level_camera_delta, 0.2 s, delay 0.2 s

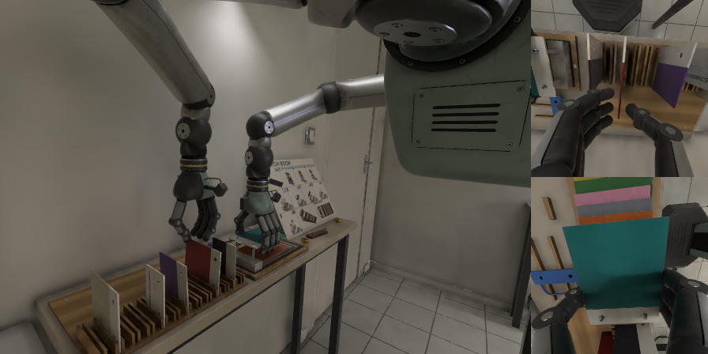R -19 282 699, -2 100 0, 78 2 -63, 83, tips 0 -52 145, 23 48 146, 0 48 146, -23 48 146. L -156 224 587, 0 100 1, -63 1 -78, 16, tips 0 18 145, 23 -16 146, 0 -16 146, -23 -16 146. Base. Camera 1166, 1 14 99, 100 -5 0

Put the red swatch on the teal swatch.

R500507500500500500485t500512500i500494500m500494500r500494500 L500512500500500500497t500497500i500503500m500503500r500502500 B500500500
